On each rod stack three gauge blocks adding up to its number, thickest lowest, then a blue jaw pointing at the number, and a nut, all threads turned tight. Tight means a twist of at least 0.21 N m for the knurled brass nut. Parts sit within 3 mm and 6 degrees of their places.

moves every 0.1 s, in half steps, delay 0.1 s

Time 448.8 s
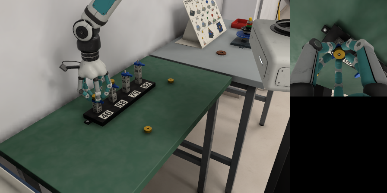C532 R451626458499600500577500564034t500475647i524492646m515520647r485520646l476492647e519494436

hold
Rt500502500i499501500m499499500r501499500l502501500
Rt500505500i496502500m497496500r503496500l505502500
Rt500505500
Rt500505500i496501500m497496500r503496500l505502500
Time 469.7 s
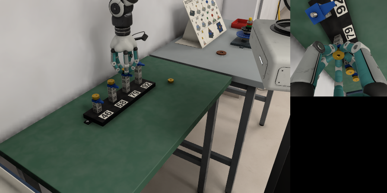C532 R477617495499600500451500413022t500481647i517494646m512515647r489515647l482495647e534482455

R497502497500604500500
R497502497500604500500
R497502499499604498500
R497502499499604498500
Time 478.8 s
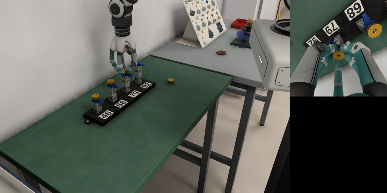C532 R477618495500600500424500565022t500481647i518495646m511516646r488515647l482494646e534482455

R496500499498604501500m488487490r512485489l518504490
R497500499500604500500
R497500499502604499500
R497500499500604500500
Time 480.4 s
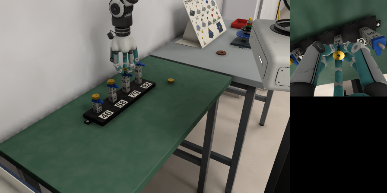C532 R477618495499600500595500470022t500481647i517494646m511515646r488515647l482495646e534482455

Rt500505497i493502496m495495496r505493496l508502496
Rt500499500i499500500m499500500r499500500l499500500
R497500499502494499500i501500500m500501500
R497500499502472499500r499501500
R497502497499446498500t500500499i501500499m500501499l500500499
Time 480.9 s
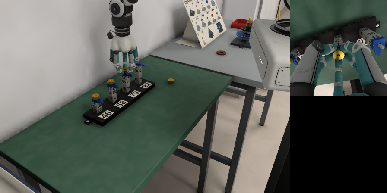C532 R477617495499600500597501475026t500479647i519494647m512517647r487517647l480494647e534482455

R497504497499420498500t500498499i501499499m501501499r500501499l499499499
R496504499500404500500t500496499i503498499m503503499r499503499l496499499
R497504499500396500500t500496500l496499500
R497504499500396500500i502499500l497499500
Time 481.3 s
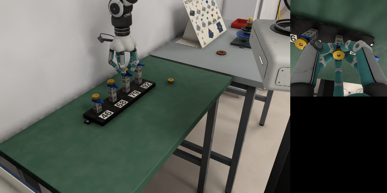C532 R477617495500600500593500536030t500477646i521493646m513519646r486518646l478493646e534482455

R497504497500396500500m500500501l499500501
R497504497500396500500i501500501m500500501l500500501
R497504499500394500500
R497504499500394500500i501500500
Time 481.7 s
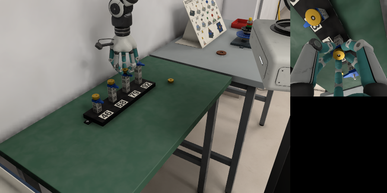C532 R477618495499600500541500591033t500475646i523492647m515520647r486520646l476493647e534482455

R497504499499396498500
R497504497501396497500
R497504497500396500500
R497504499500396500500
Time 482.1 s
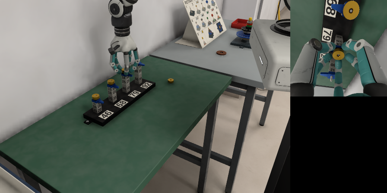C532 R477618495500600500464500593033t500475646i524492646m515520647r486520646l476493647e534482455

R497502499500396500500
R497502499500396500500
R497502499500396500500
R497504499500394500500
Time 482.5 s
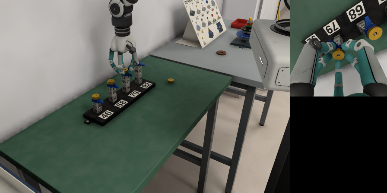C532 R477618495500600500409500542033t500475646i524492646m515520647r486520646l476493647e534482455

R497504499502394499500
R497504499502396499500
R497502497500396500500
R497502499499396498500
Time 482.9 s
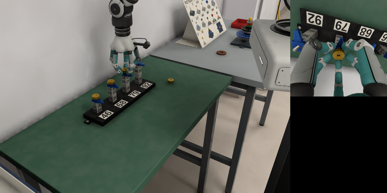C532 R477618495500600500406500465033t500475646i524492646m515520647r486520646l476493647e534482455

R497502499500396500500
R497504499500396500500
R497504499502396499500
R496504499502394499500
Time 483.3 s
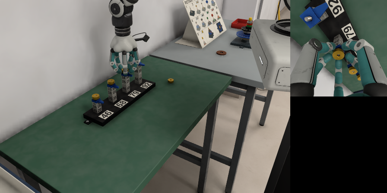C532 R477618495500600500458500409033t500475646i524492646m515520647r486520646l476493647e534482455

R495502498500394500500
R497502497500396500500
R497504499500396500500
R497504499500408500500
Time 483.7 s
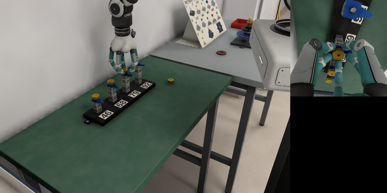C532 R477618495500600500535500406033t500475646i524492646m515520647r486520646l476493647e534482455

R496504499500424500500
R497502499500452500500
R497502499500480500500
hold
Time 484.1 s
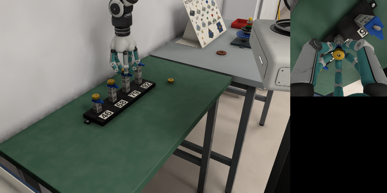C532 R477618495500600500574500433033t500475646i524492646m515520647r486520646l476493647e534482455

hold
Rt500502500i498500500m499498500r501499500l503500499
Rt500504500i496501500m497496500r502497500l506501499
Rl505501500
Rt500504500i496502500m497496500r502497500l504501500
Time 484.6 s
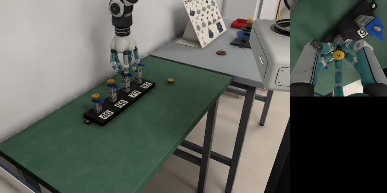C532 R477618495499600500574500433029t500478646i522493646m513518647r486518646l480493646e534482455

R497504497499502498500t500504500i496502500m497496500r503497500l499500500
R497504497499506498500t500504500i496502500m500500499r500501500
R497504499502528499500t500502499i497501499m497497498r502498499l504502498
R497504499502556499500t500506496i491503495m493491494r505492495l511504495
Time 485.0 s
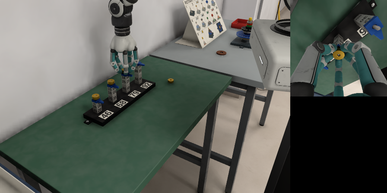C532 R477617495500600500571500430026t500480647i519494647m512517647r488518647l480493647e534482455

R497504497500580500500t500510494i486505491m489485491r509485491l517505492
R497504497500596500500i487505492m490487492r508487492l515504493
R497502497500602500500t500510495i486506492m488487491r508487492l516505492
R497502497500604500500t500512494i485506491m487487490r509486491l518505490
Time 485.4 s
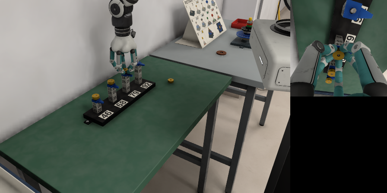C532 R477618495500600500517500401022t500481646i517494646m512514646r489516646l481494646e534482455

R497502499500606500500i485507491
R497502497499606498500
R497502497499604498500t500511494
R495502498500604500500
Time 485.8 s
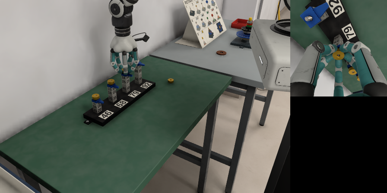C532 R477618495500600500442500418022t500481646i517494646m512514646r488516646l481494646e534482455

R497502497500604500500
R497502499500604500500
R496502499500606500500
R495502498500606500500
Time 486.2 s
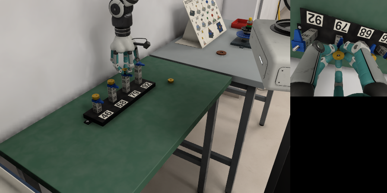C532 R477618495500600500402500482022t500481646i517494646m512515646r488516646l481494646e534482455

R495502498500604500500
R496502499500604500500
R497502499500604500500
R497502499498606501500m486488490l519504489
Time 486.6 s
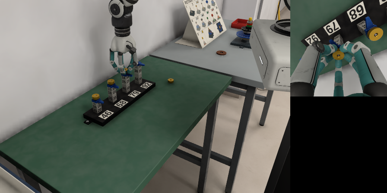C532 R477618495500600500418500557022t500481646i517494646m512515646r488516646l481494646e534482455

R497502499498606501500
R497502499500604500500
R497502499500604500500
R497502499500604500500
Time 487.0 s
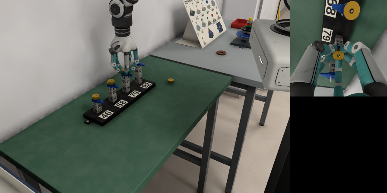C532 R477618495499600500482500598022t500481646i517495646m511515646r488516646l482494646e534482455

R497502499499604498500
R497502499499604498500
R497502499500606500500
R497502499500606500500m488487490r511487491l518506489
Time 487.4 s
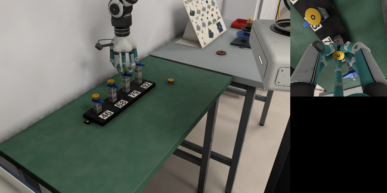C532 R477618495500600500557500582022t500481646i517495646m511515646r488516646l482493646e534482455

R497502499500604500500
R497502499502604499500
R497500499502604499500
R497500497500594500500
